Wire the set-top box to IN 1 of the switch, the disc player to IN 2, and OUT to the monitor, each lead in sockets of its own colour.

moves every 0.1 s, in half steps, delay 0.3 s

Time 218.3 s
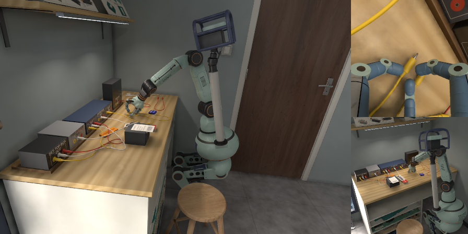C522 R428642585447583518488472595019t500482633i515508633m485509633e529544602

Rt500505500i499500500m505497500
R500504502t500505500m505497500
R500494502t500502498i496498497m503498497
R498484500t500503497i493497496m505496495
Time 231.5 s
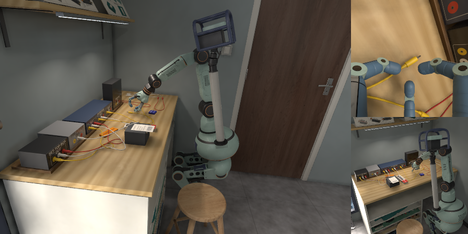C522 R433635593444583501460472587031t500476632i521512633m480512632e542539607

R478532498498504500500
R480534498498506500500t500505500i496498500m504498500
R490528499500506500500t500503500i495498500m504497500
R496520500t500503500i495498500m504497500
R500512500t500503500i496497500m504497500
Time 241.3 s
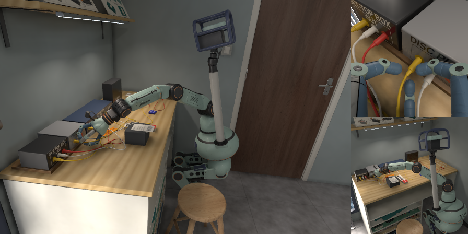C522 R393633470429559461479536591031t500476633i519511632m479512633e500588555

R544470552518500496500
R543468580527500494500
R540468590531500493500
R540468592531500493500
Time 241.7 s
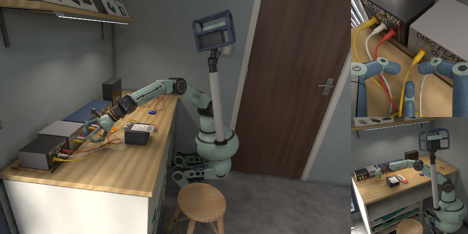C522 R401628475430562465479529593032t500476632i521512633m479512633e505576559

R540468594531500493500
R540470596531500493500
R540474596529502493500
R538480596527506492500
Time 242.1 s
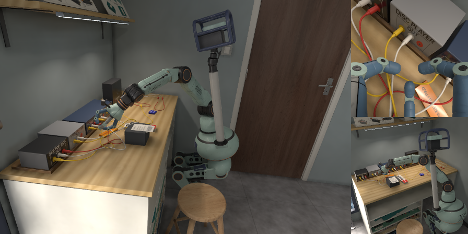C522 R410621495433571479480509598032t500476632i521512633m479512633e512562570

R535484600523508492500
R533488601519510492500
R531492603515514493500
R531498605510516495500
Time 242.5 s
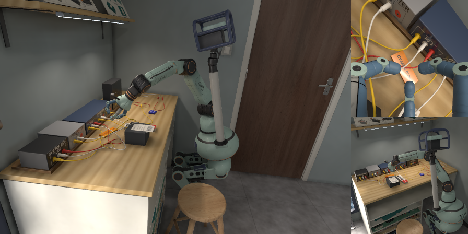C522 R420616520436577497483490598032t500476632i521512633m479512633e519552581

R529502605509516495500
R527502603509518493500
R527502603507518493500
R527502603507518495500
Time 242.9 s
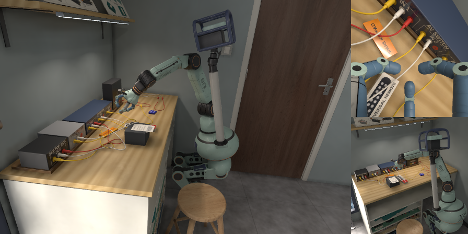C522 R427615543439579509494483598032t500476632i521512633m479512633e527546592

R527504603507518495500
R529504603507518495500
R527502601505518494500
R527502603505518494500
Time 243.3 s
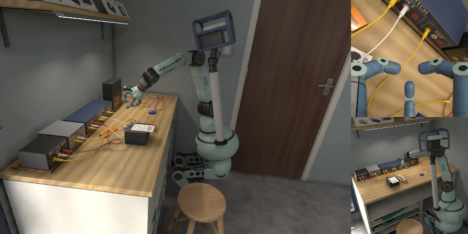C522 R432616563444580519504480598032t500476632i521512633m479512633e535542601

R527502603507518493500
R527504601507518493500
R527506601505520494500
R529508603502522496500
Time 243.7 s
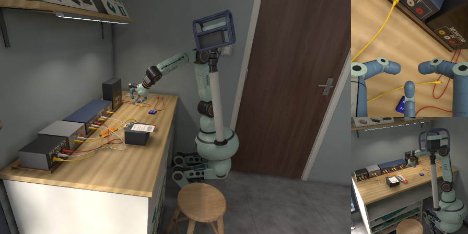C522 R439617589451582530517475595032t500476632i521512633m479512633e543539607

R529510601502524496500
R531514601502526496500
R531518597502530496500
R533520599502532498500
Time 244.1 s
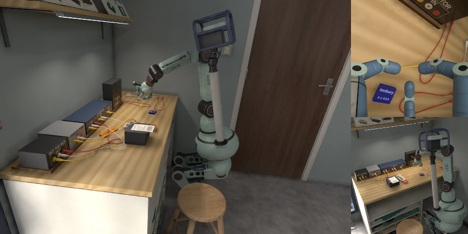C522 R445618609458583537530474592032t500476632i521512633m479512633e550537609

R531522597502532500500
R533524597502534500500
R533524597502534498500
R531524597502534500500
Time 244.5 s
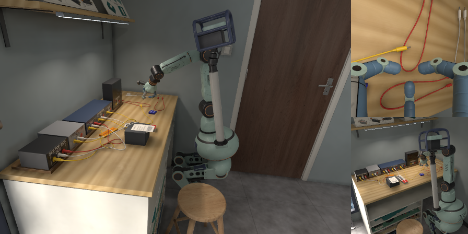C522 R454624634471583547552473581032t500476632i521512633m479512633e552537608

R531524597502534500500
R533524597500534500500
R531524597500534500500
R529524597502532498500
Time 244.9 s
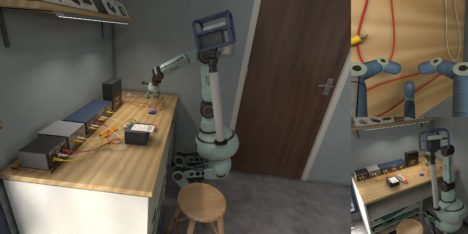C522 R461628653482583553569472567032t500476632i521512633m479512633e549538607

R528522589502530498500
R525518577502526500500
R519514556502520500500
R509508535502512500500
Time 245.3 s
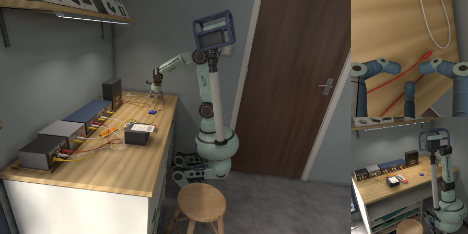C522 R468633673496583555583472549032t500476632i521512633m479512633e541539609

R503504514
hold
R500500500
hold
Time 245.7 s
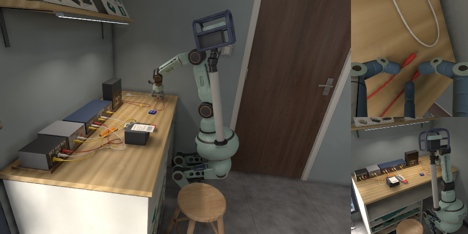C522 R471635682501583556587472540032t500476632i521512633m479512633e537541611

R500508504500502500500t500505500i496498500m504497500
R499522514500508500500
R498532520500514500500t500505500i496498500m504498500
R499532514500514500500t500503500i496498500m505498500
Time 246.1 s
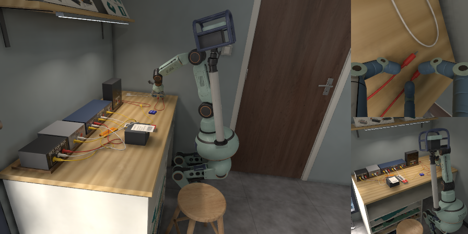C522 R471636682501583556588472539031t500477632i520512633m480512633e537541611

R499526506500510500500t500503500i496498500m504498500
R498516502t500503500i496497500m504497500
R498508500500502500500t500504500i496497500m504497500
Rt500504501i496497500m504497500
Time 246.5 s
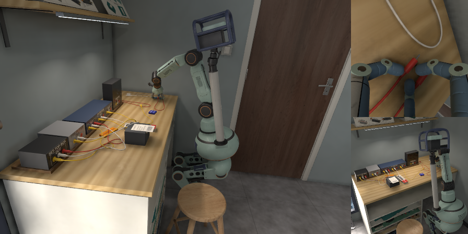C522 R471642685507583556591472531019t500482632i515509633m485509633e531543615

Ri495498500m504497500
Rt500504500i499500500m504497500
Rt500505500m500499500
Rt500503497i495497496m505497496
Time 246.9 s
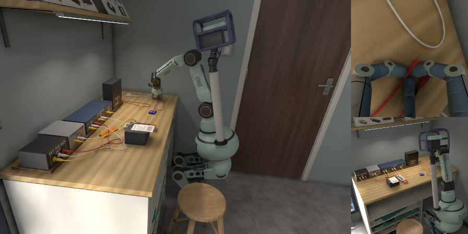C522 R470643685507583555591473530009t500487633i512506633m490506633e530544615

R502500502i494497496
R504490502t500504497i494496497m505496496
R502478500i495498499m505496496
R498468496t500504498i496498499m506496496
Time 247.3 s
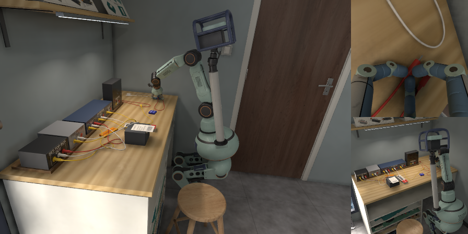C522 R470643685507583555591472530006t500488632i509505630m491506632e530544615

R495466491t500504497m507495495
R495470490t500505497i497498498
R495478490t500506497i496498498m508494494
R499488494t500506496i495498497m509493493
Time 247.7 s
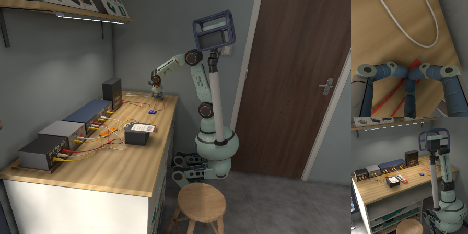C522 R470636684507583555591472530002t500489632i506503629m492506633e533543614

hold
Rt500508495i494497496m511492492
Ri493496495m511492491
R497494494500498500500t500509494i492496495m512491490
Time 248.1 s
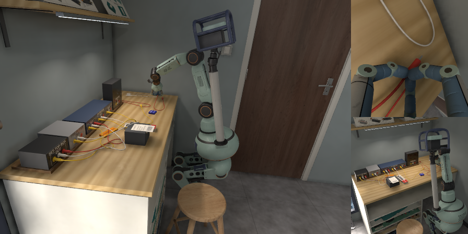C522 R470634683507583555591472530001t500490632i505503629m492506633e534542613

R494478481500494500500t500510494i491495494m513491489
R491458467502488502500
R488440453502482502500
R485430442502478502500
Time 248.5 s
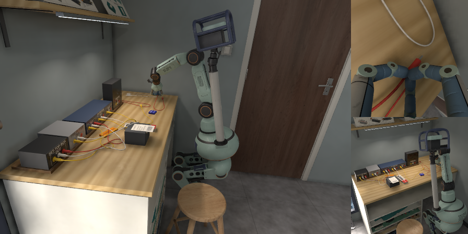C522 R469631680505583556590472533001t500490633i505503630m492506633e535541612

R484424436502478502500t500511492i490494492m515490487
R484422436502478504500t500512491i488493491m516489486
R482420436500476504500t500513490i487493489m517488484
R482420436500476502500t500514490m518488483
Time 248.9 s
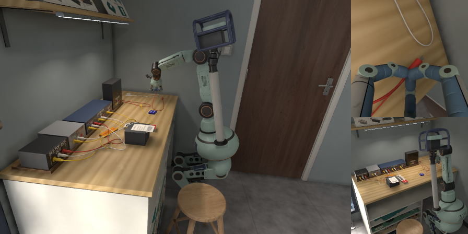C522 R465615667494582557584473547001t500491633i505503630m492506634e546538607

R482420436502476504500t500514489i486492488m519487482
R482424434502476504500
R478430430500476504500
R471440423500476504500t500514489
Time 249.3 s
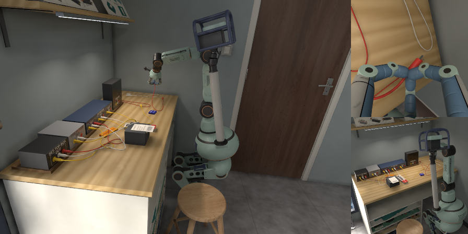C522 R461599655483581556576475560000t500491633i505503630m492506634e557536606

R463454418500474504500
R458470414500474504500
R454486410500474504500
R452498409500474504500
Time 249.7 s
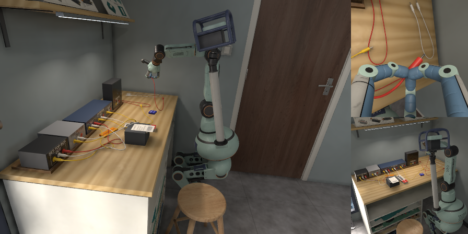C522 R455586638470580552564477573000t500491633i505503630m493506634e561536609

R450506411500476504500
R448510409498476504500
R448510409498476504500
R450512411498476504500
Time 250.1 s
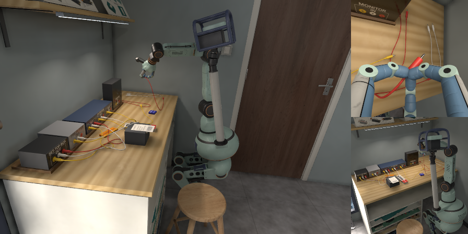C522 R444584618459579546550478584000t500491633i505503630m493506634e554537611

R452516413497476506500
R452522413497476506500
R453534415498474504500
R457548420498474504500
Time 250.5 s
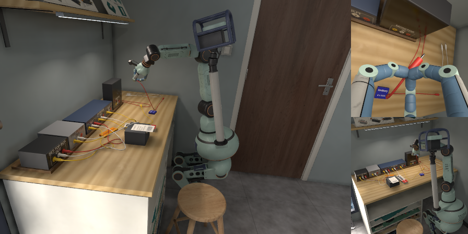C522 R431587596448578536533480592000t500491633i505503630m493506634e545538608

R462558426498474504500
R466568433498474504500
R468576437498476504500
R469578439496476504500
